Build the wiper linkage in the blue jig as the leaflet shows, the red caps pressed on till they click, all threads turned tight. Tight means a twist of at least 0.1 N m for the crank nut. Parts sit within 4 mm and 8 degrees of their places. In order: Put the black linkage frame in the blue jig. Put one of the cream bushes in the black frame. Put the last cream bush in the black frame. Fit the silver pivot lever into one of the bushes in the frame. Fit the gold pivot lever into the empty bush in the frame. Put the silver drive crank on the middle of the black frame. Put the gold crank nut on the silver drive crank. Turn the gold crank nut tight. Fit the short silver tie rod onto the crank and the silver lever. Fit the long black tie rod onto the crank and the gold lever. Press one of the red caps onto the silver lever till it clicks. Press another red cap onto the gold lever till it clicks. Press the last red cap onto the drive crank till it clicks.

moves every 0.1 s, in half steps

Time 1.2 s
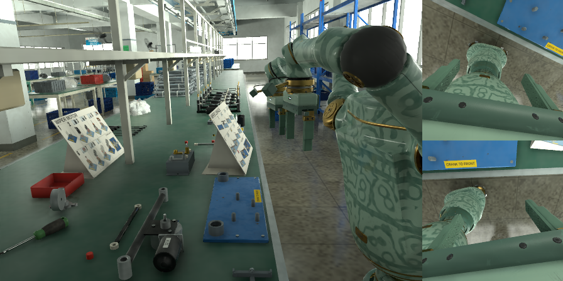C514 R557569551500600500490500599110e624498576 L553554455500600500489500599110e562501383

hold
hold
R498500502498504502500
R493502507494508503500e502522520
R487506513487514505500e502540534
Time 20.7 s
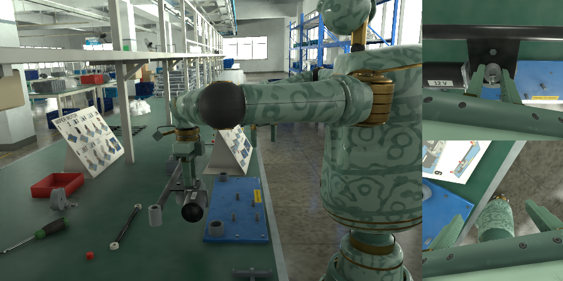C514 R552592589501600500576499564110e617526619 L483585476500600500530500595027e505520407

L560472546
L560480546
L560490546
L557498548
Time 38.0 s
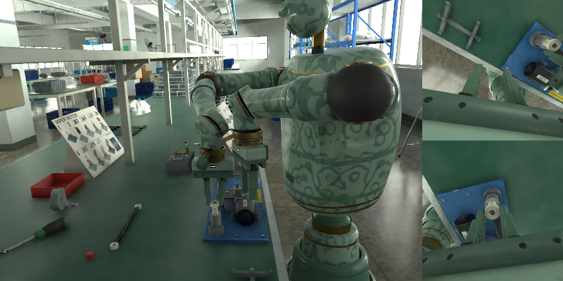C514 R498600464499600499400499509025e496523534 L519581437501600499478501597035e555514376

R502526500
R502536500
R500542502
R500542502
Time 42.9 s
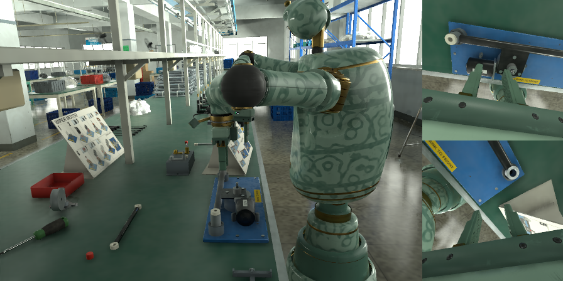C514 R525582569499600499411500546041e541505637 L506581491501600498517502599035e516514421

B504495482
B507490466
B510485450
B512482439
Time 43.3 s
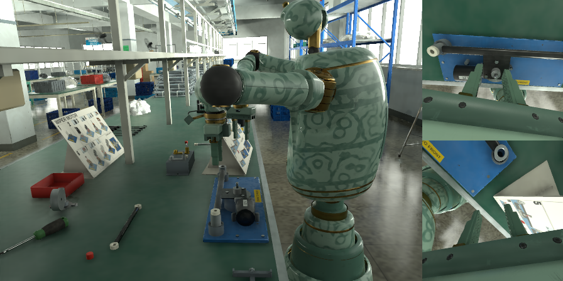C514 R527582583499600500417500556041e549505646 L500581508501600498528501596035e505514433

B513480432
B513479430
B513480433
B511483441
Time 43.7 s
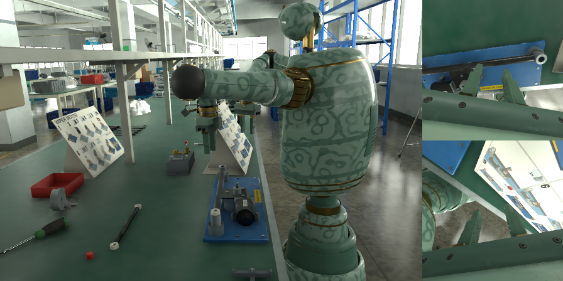C514 R537583607499600499430500571041e571505665 L495581539500600498546502589035e485514465

B509486453
B506490467
B503496484
hold
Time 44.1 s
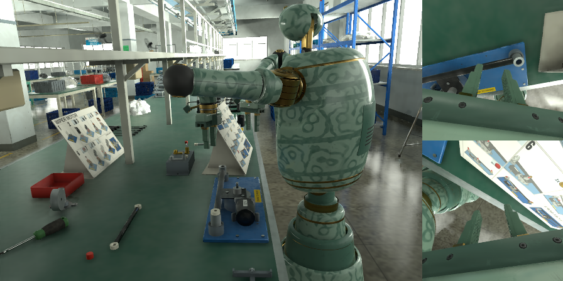C514 R542583616499600499436500577041e584505672 L495581551500600498554502584035e477514483

hold
hold
hold
L462500534500520500508
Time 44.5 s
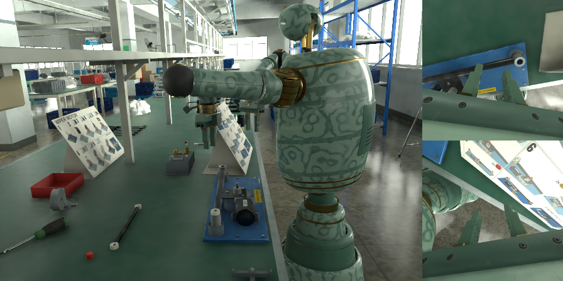C514 R542582615499600500436500577041e584505672 L495581551500600498555501584035e477514482

L421504564500540500500
L405506581500548500500
L411508585502550500500
L422508590502550500500
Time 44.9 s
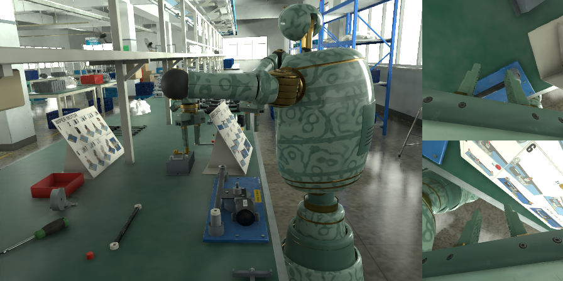C514 R542582615499600500436500577041e584505672 L475582568500600498580501560043e474517495

L436512594502550500500
L451518602502550500500
L467524607504550502500
L484528613504550502500
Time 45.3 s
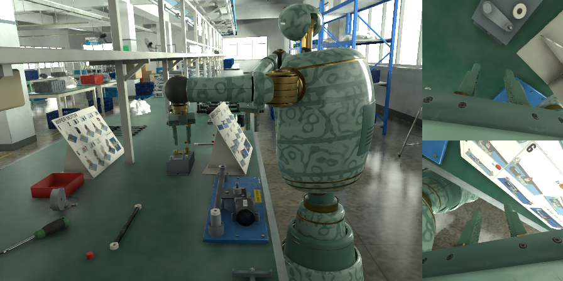C514 R542582615499600500436500577041e584505672 L466586590500600499596500528043e473523516

L496530618502550502500
L503532623502550500500
L506532615502546500500
L507520571502530502500
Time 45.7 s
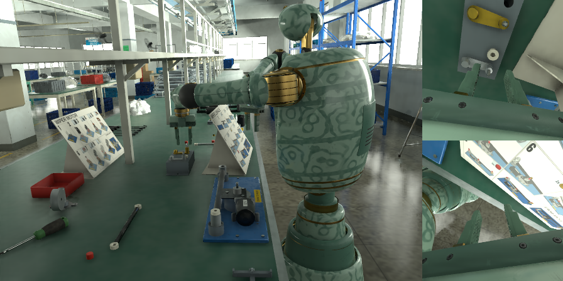C514 R542583615499600500436500577041e584505672 L466593614501600499600499494043e482531542

L503506526
hold
L500500500502500500500
hold
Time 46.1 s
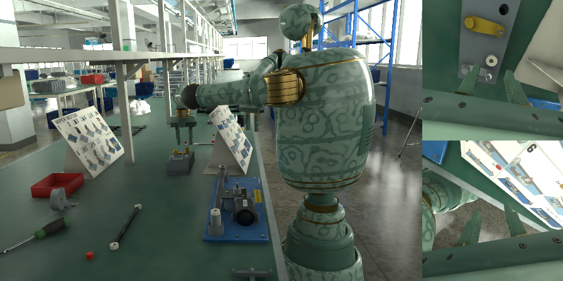C514 R542582615499600500436500577041e584505672 L466594615500600500600500492043e484532545

hold
L500534498
L499570494502500500500
L498574496
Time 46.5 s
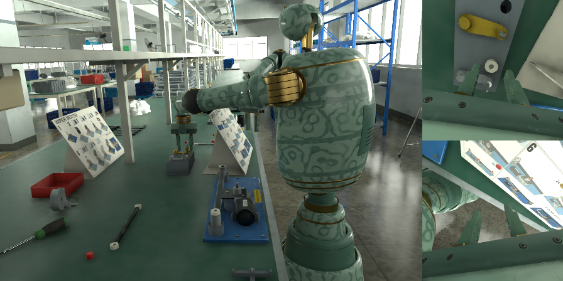C514 R542583615499600500436500577041e584505672 L466603614500600500600500492043e485537545

L498550498
L502524500
L502508500
hold
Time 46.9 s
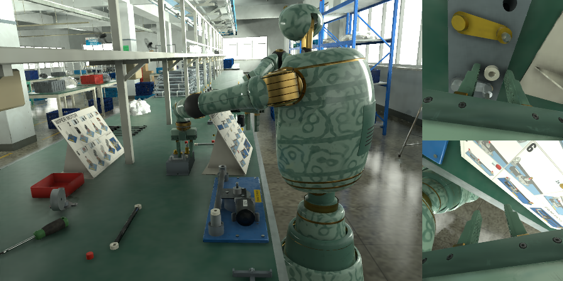C514 R542582615499600500436500577041e584505672 L466608614500600500600500492043e486541546

L500498498500500500460
L500498498500500500460
L500498500500500502462
hold
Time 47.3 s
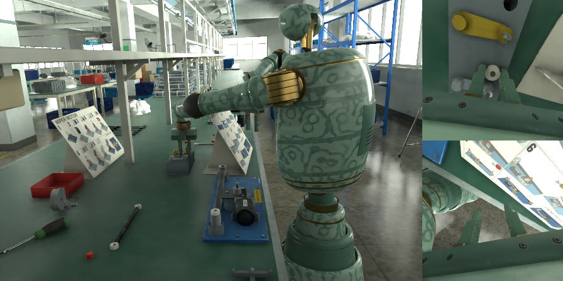C514 R542582615499600500436500577041e584505672 L466608614499600500600501492025e486541545

L502498500500500500500
hold
hold
L500468500
L502438502
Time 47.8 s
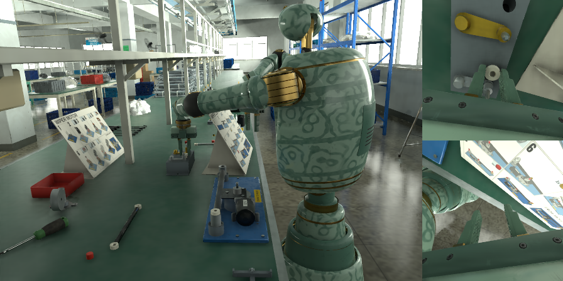C514 R542583615499600500436500577041e584505672 L466604615499600500600501492025e485540545

L502420500
L495418493
L467422470e479452472
L443430446
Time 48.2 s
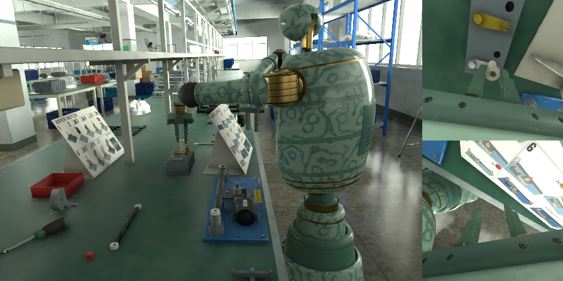C514 R542583615499600500436500577041e584505672 L462587611499600500600501492025e482530542

L452444425
L481458416
L517474409
L548486404
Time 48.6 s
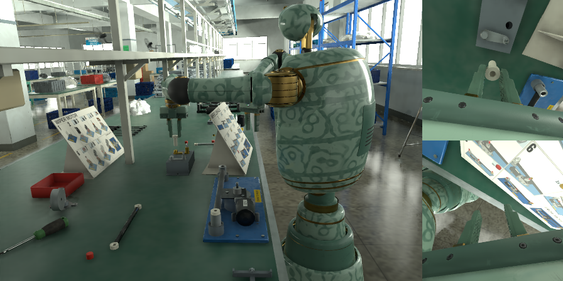C514 R542582615499600500436500577041e584505672 L460580593499600501600501492025e475525524

L570496403
L584502404
L595510415
L600518428498500498500
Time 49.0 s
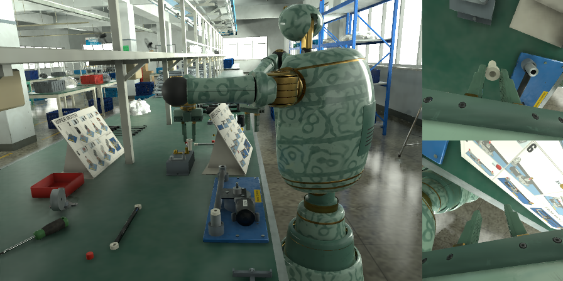C514 R542582615499600500436500577041e584505672 L477581574499600501600502492025e473523503

L606530447
L612540463
L619548480
L614550490
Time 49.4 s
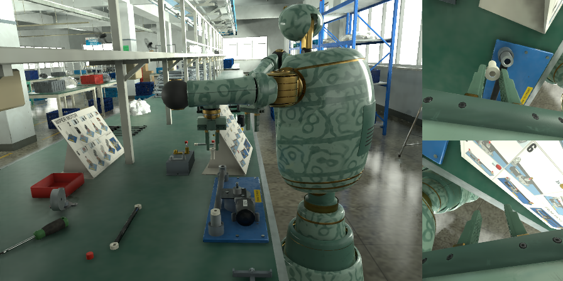C514 R542582615499600500436500577041e584505672 L501589567499600500600501492025e473525500

L573532495
L528512499
hold
L500500500
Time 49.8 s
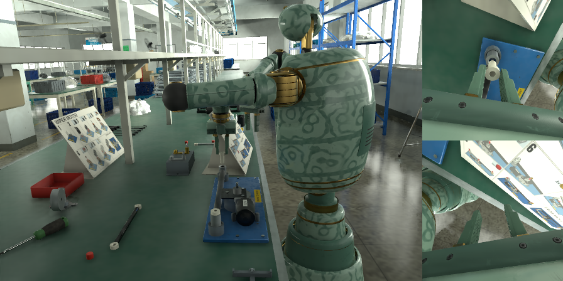C514 R542582615499600500436500577041e584505672 L507592567500600500600501492025e473528504

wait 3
L500500500
hold
L502500500
hold
hold
L500506498504500500500
L500512496506500499500
